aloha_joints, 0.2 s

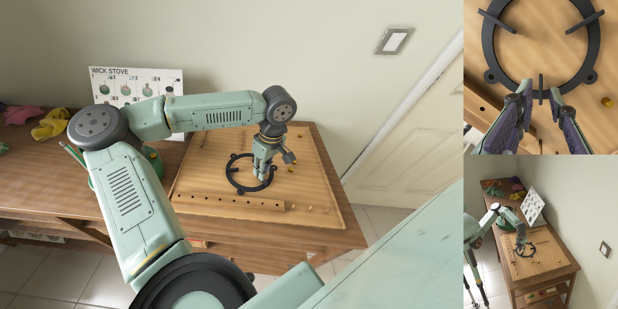R joints -16 106 78 123 71 91 60, 481 -291 70, 0 0 -100, 18 -98 0, 23. Torso joints 606. Base. Head -28 46. Camera 227 -38 507, 61 -33 -72, -47 -88 0
[-0.274, 1.842, 1.366, 2.149, 1.236, 1.587, 1.054, 0.19, 0.606, 0.000, 0.000, 0.000, -0.488, 0.804]

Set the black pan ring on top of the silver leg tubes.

[-0.271, 1.819, 1.411, 2.165, 1.280, 1.559, 1.048, 0.19, 0.606, 0.000, 0.000, 0.000, -0.488, 0.803]
